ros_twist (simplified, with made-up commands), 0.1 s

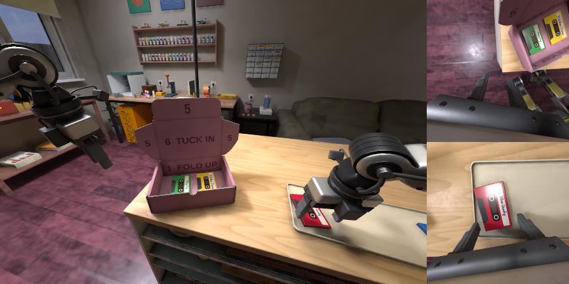R 319 -311 834, 19 -4 -98, -24 -97 0, 81. L 457 221 960, 13 -11 -99, -63 -77 0, 40. Base. Camera 130 -13 1168, 87 -13 -48, -15 -99 0

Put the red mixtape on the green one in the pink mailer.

right_twist: {linear: {x: 0.002, y: 0.005, z: -0.041}, angular: {x: 0.00, y: 0.00, z: 0.00}}
right_gripper: {position: 0.078}
left_twist: {linear: {x: 0.000, y: 0.000, z: 0.000}, angular: {x: 0.00, y: 0.00, z: 0.00}}
left_gripper: {position: 0.040}
cmd_vel: {linear: {x: 0.000, y: 0.000}, angular: {z: 0.00}}
